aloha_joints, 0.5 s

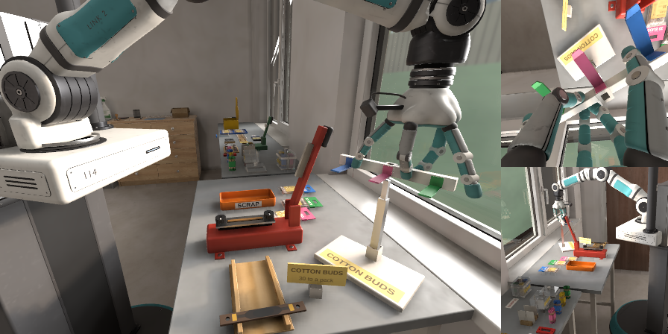R joints -9 50 59 1 71 -45, 743 109 233, -1 1 -100, 59 81 1, 8, tips 0 -12 146, 89 -29 145, 7 10 146, -7 9 146, -95 -31 143. Torso joints 656. Base. Camera 559 -365 386, -24 92 -32, 97 25 -2
[-0.151, 0.876, 1.034, 0.018, 1.234, -0.792, 0.05, 0.000, -0.012, 0.146, 0.089, -0.029, 0.145, 0.007, 0.010, 0.146, -0.007, 0.009, 0.146, -0.095, -0.031, 0.143, 0.656, 0.000, 0.000, 0.000]

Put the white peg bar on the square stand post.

[-0.147, 0.873, 1.061, 0.024, 1.206, -0.798, 0.08, 0.000, 0.014, 0.125, 0.088, -0.028, 0.145, -0.004, -0.012, 0.130, 0.004, -0.014, 0.129, -0.094, -0.031, 0.143, 0.656, 0.000, 0.000, 0.000]
